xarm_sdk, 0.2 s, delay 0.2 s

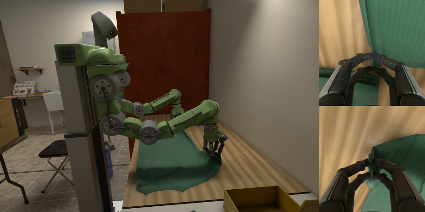R 588 -180 67, 16 6 -98, -90 -41 -17, 1, tips 18 -10 145, 18 7 144, -18 8 144, -18 -8 144. L 493 308 45, 12 0 -99, -99 1 -12, 0, tips 18 9 144, 18 -6 143, -18 -7 143, -18 7 143. Base. Camera 273 -935 533, 5 97 -25, 100 -6 -5
right.set_servo_cartesian([587.5, -179.8, 67.2, -170.0, -0.5, -65.7])
right.set_gripper_position(5)
right.move_thumb(18.1, -9.9, 144.7)
right.move_index(18.4, 6.8, 143.6)
right.move_middle(-18.4, 8.1, 144.0)
right.move_ring(-18.4, -8.4, 144.1)
left.set_servo_cartesian([492.7, 308.4, 45.3, -173.0, 0.2, -90.5])
left.set_gripper_position(0)
left.move_thumb(18.3, 8.9, 144.2)
left.move_index(18.4, -5.9, 142.6)
left.move_middle(-18.4, -7.2, 143.3)
left.move_ring(-18.4, 7.4, 143.2)
base.move(0.0, 0.0, 0.0)

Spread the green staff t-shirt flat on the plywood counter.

right.set_servo_cartesian([568.8, -180.8, 88.9, -164.7, -0.5, -69.8])
right.set_gripper_position(0)
right.move_thumb(18.3, 9.9, 134.5)
right.move_index(18.4, -21.2, 127.6)
right.move_middle(-18.4, -20.9, 127.0)
right.move_ring(-18.4, 20.5, 126.9)
left.set_servo_cartesian([488.3, 308.6, 50.3, -170.7, 0.2, -90.4])
left.move_thumb(18.3, -9.9, 134.1)
left.move_index(18.4, 19.2, 127.5)
left.move_middle(-18.4, 19.7, 127.3)
left.move_ring(-18.4, -19.5, 127.3)
base.move(-0.1, 0.1, 0.0)
